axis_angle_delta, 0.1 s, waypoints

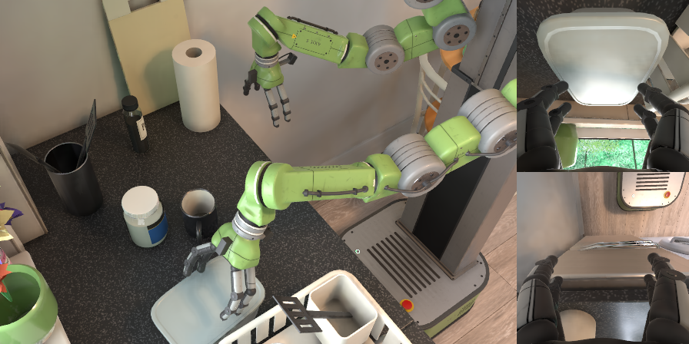R 390 -365 25, 0 0 -100, 0 100 0, 126, tips 18 -74 147, 18 74 147, -18 74 147, -18 -74 147. L 813 77 110, 56 6 -82, -11 99 0, 100, tips 19 58 147, 18 -58 146, -18 -58 147, -18 58 147. Camera 1007 531 1056, -35 -53 -77, -83 55 0

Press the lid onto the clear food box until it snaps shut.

right position: -0.1 0.0 0.1; rotation: -0.20 -0.89 0.40 0.1; thumb: 0.0 0.0 0.0; index: 0.0 0.0 0.0; middle: 0.0 0.0 0.0; ring: 0.0 0.0 0.0
left position: 1.6 0.2 -1.5; rotation: -0.44 -0.89 -0.13 0.5; gripper: 10.0; thumb: 0.0 0.1 0.1; index: 0.0 0.0 0.0; middle: 0.0 0.0 0.0; ring: 0.0 0.0 0.0
